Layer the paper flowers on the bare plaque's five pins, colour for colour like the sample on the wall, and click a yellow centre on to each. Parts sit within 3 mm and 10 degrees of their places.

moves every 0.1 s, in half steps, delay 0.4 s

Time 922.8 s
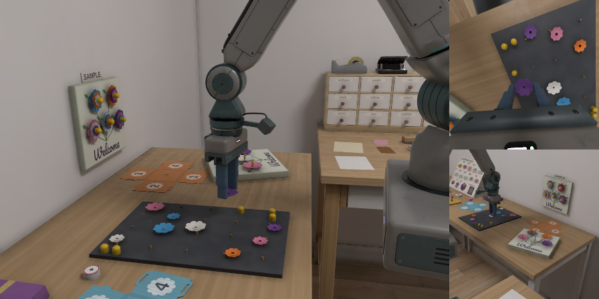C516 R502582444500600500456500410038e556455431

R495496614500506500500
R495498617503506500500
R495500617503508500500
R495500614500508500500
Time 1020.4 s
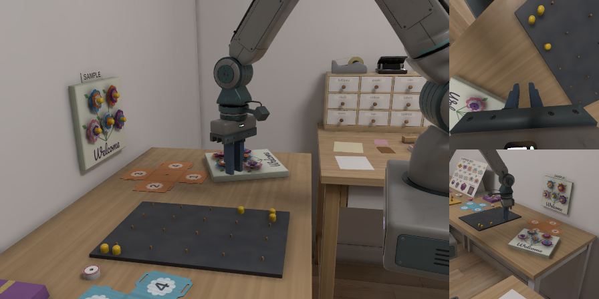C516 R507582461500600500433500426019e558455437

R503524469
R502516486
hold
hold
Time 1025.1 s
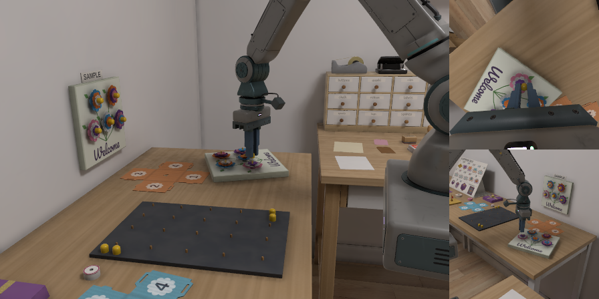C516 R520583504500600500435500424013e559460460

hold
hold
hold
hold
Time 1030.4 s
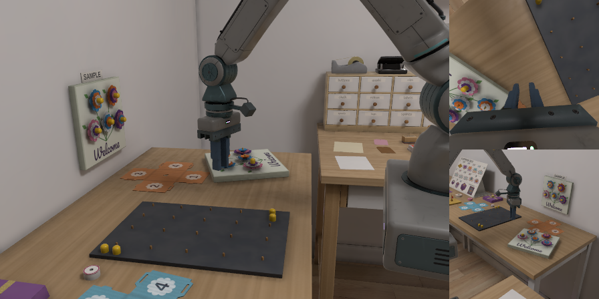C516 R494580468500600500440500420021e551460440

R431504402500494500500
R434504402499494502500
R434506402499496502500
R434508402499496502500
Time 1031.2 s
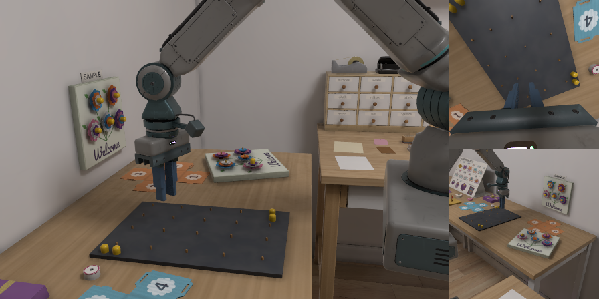C516 R467582427500600500446500416021e538471421

R460524442
R478520468
R490514484
hold
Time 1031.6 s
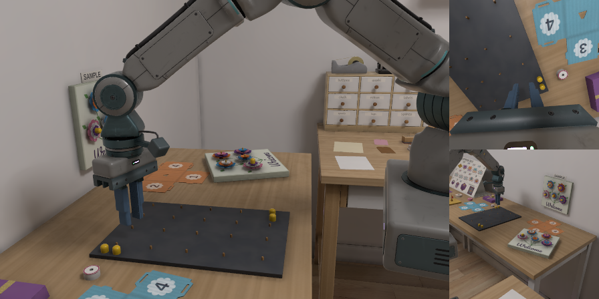C516 R455585408500600500448501415021e531483412

R500502500
hold
hold
hold
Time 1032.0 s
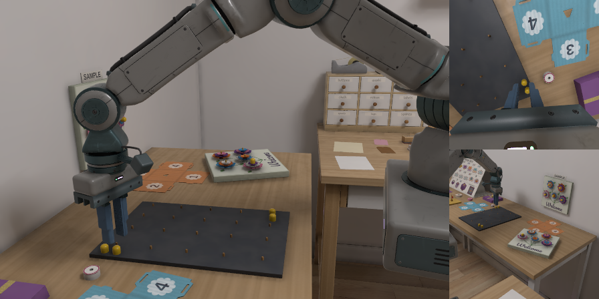C516 R452588404500600500448500414021e529487410

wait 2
R499512502
R499522502
R499526502
R500518500
R502512501
R500510500
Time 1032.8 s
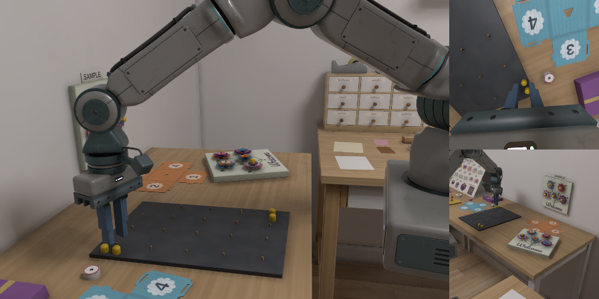C516 R452590404500600500448500414021e528489410

R500506500
hold
hold
R500500500500500500479
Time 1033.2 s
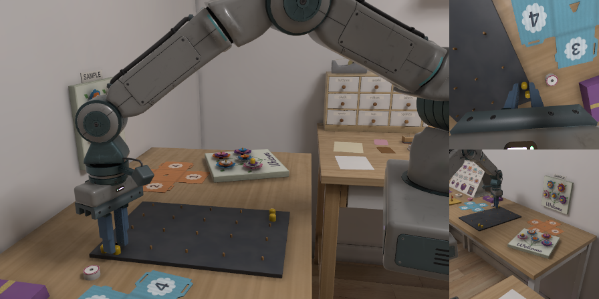C516 R451593404500600500448500414021e527490410

hold
hold
hold
hold
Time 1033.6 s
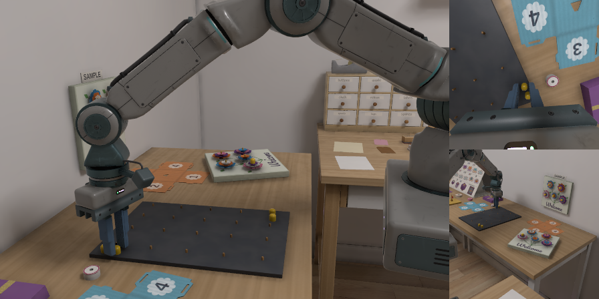C516 R451594404500600500448500414013e527490410

hold
R500486500
R503470503
R511460518500502500500
R522462539500504500500
R537466568500506500500e526450525
R548472588500508500500
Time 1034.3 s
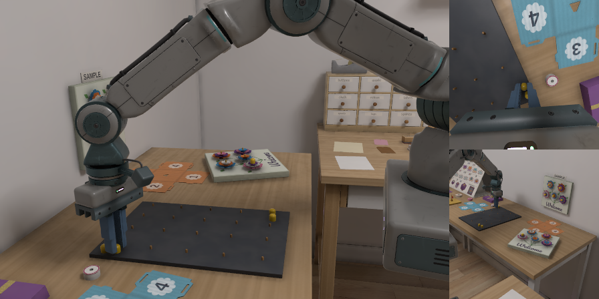C516 R451591404500600500448500414013e528489411

R555480602500508500500
R557484606501506498500
R557488606501506498500
R558490605500506500500
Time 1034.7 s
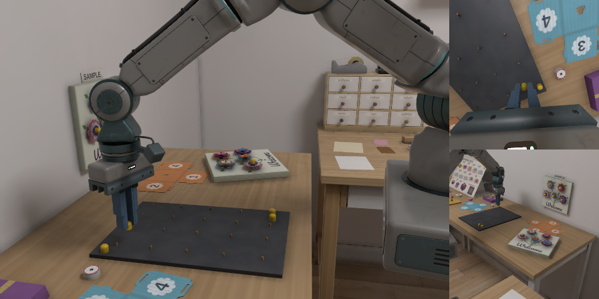C516 R458584416499600500445500416013e533479415

R558492605500506500500
R558494605501506498500
R556494603501506498500
R558496605500506500500
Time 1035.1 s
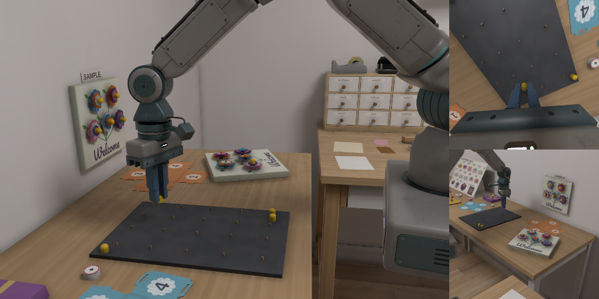C516 R470582438499600500441500419013e539470426

R557496606500506500500
R558498605500506500500
R556500603501506498500
R558500605501506498500
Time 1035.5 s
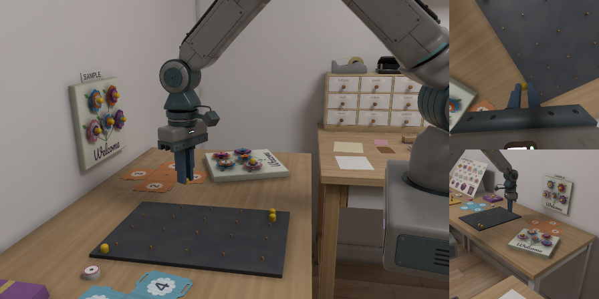C516 R481581459500600500438500421013e545465436

R557500606500506500500
R558502605500506500500
R558504605500506500500
R558504605501506498500
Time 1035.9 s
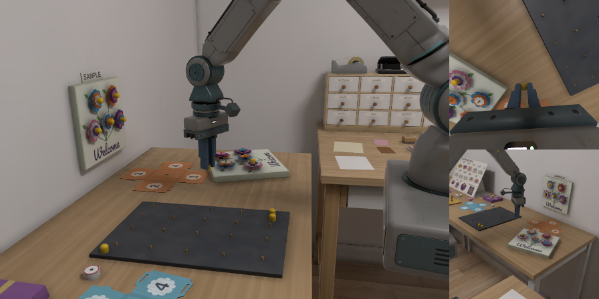C516 R493580480500600500435500424013e549463446

R558506605
R555508599500504500500
R546512584500504500500
R536512565
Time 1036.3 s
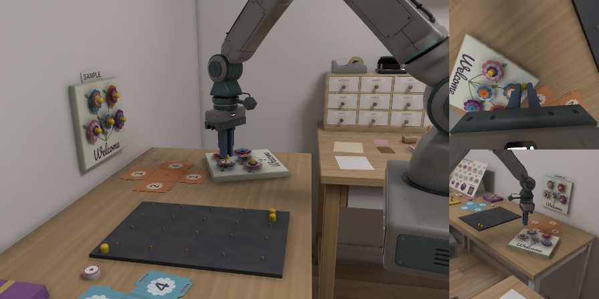C516 R504581502500600500432500427013e553463458

R520512538
R508510518
hold
R502500501
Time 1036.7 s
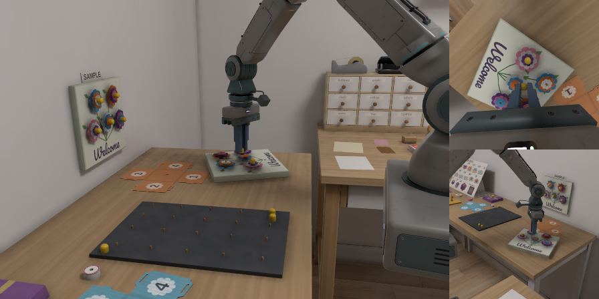C516 R514583519500600500430500429013e556466468

R500498500500502500500
R500500500
hold
hold
hold
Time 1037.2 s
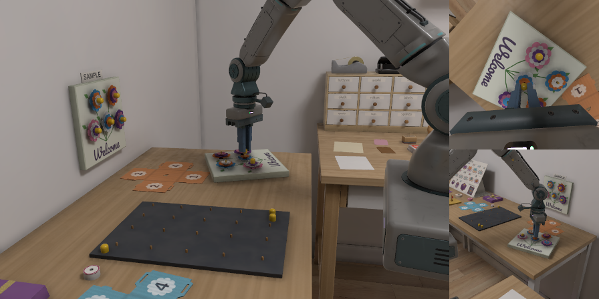C516 R515584522500600500430500429013e556467470

R498500499
Re495500493
R498500499
R498502499
R500504500
R500506500
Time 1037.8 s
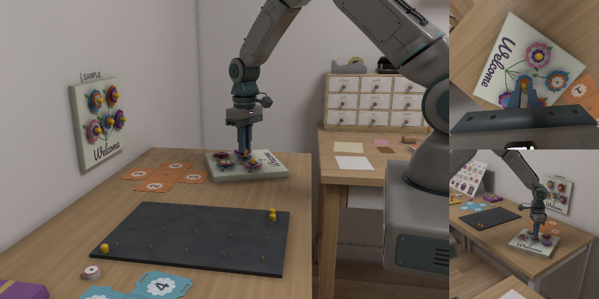C516 R515585521500600500429500429013e555467469

R500506500
R500506500
R500506500
R500506500
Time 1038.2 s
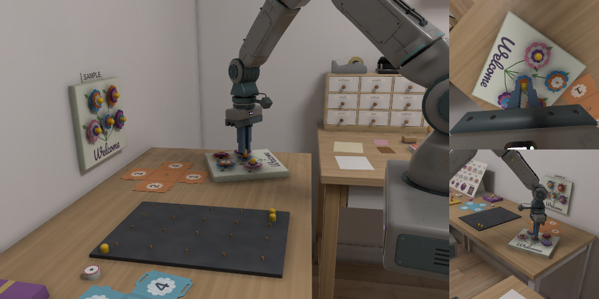C516 R515585521500600500429500429013e555468469

R500504500
hold
hold
hold
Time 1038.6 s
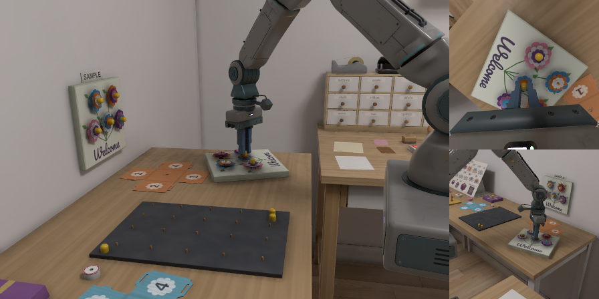C516 R515586521500600500429500429013e554468470

R500506500
R500512500
R500514500
R498518499
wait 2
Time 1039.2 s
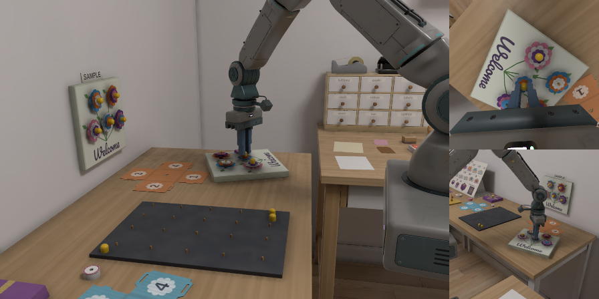C516 R515587521500600500429500429013e554468470

R498510499
R498504499
R498500499
R498496499
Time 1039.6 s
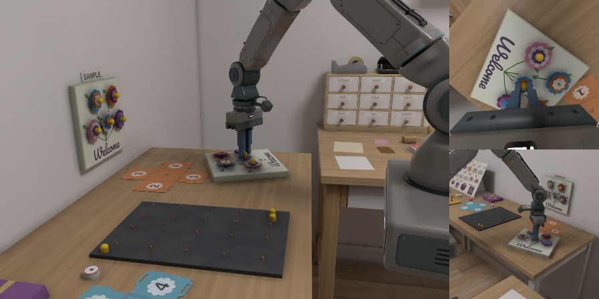C516 R515587521500600500429500429013e554469470

hold
hold
R500496500
hold
R500498500
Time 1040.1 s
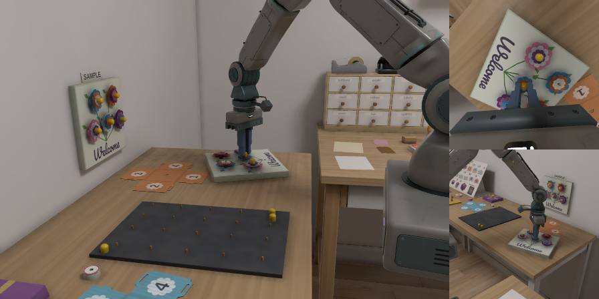C516 R515587521500600500429500429013e554468470

R500498500500500500510
R500498500500500500508
hold
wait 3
R500488500
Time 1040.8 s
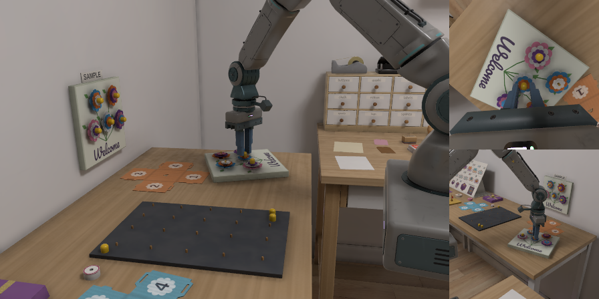C516 R515587521500600500429500429021e554468470

R501476496
R503472479500504500500
R506478453500510500500
R508484423500514500500
R512486400500516500500
R515492387500516500500
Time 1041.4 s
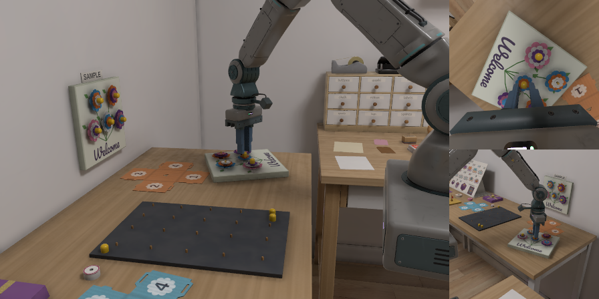C516 R515584521500600500429500429021e556466468

R515494384500516500500
R513498383499514502500
R513500383499514502500
R515504381498514499500
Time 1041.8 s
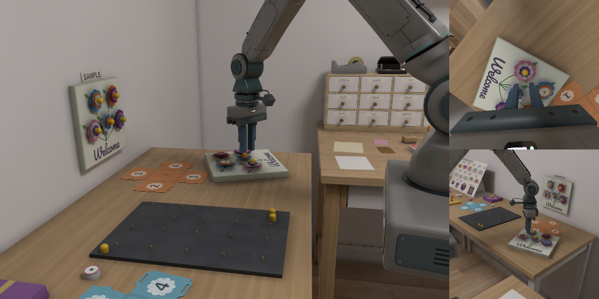C516 R517580504500600500423500437021e559458456

R513506383498514499500
R513508383500514500500
R513510383500514500500
R513514383497512500500
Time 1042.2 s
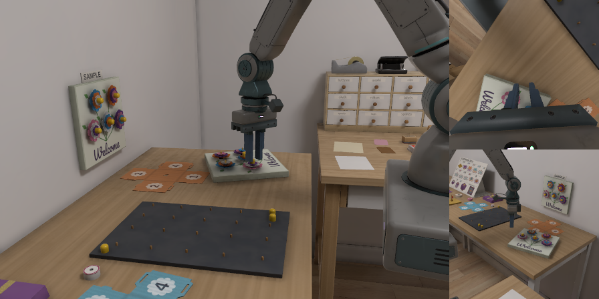C516 R520580480499600500416500445021e563452443

R514520388497512500500
R513524408500510500500
R509526431500506500500
R504524461
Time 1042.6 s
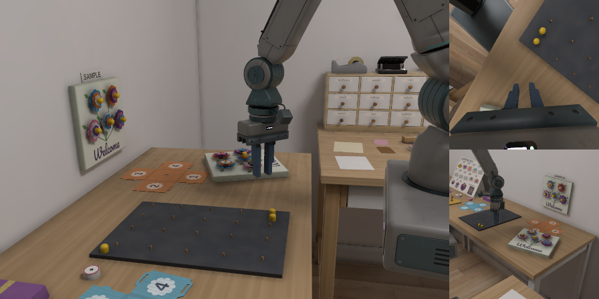C516 R523582456500600501411500454021e566449432

R500518484
hold
R500502500
hold
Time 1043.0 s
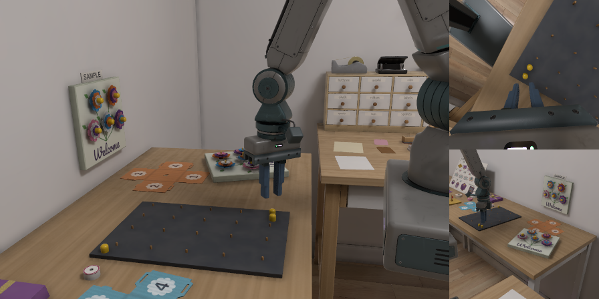C516 R526587439500600501409500459021e564450425

hold
hold
hold
hold
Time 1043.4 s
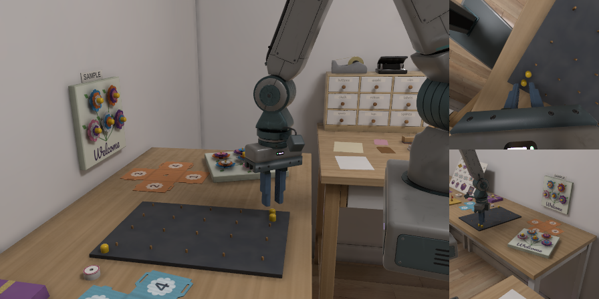C516 R526588438500600500409500459021e563451425

R500510500
R500518500
R500522500
R500518500
R502514501500502500500
R500512500
hold
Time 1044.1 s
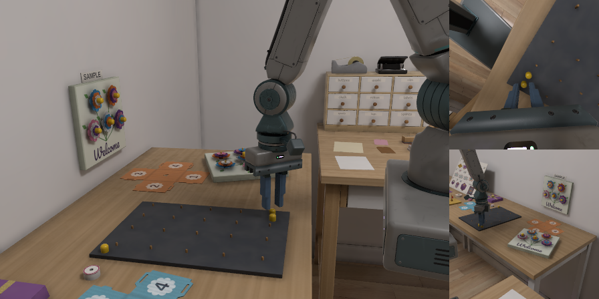C516 R526591438500600500409500459021e560453425

hold
hold
R500500503500500500479
hold
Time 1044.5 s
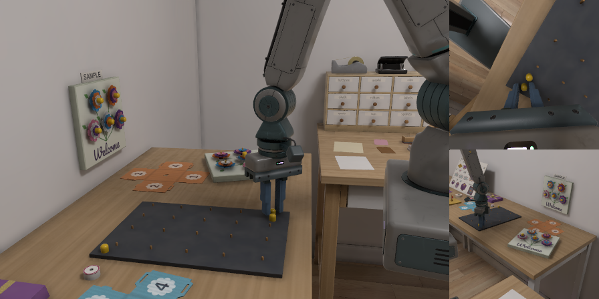C516 R526594438500600500408500460021e558454426

R500500500
hold
hold
hold
R500486500
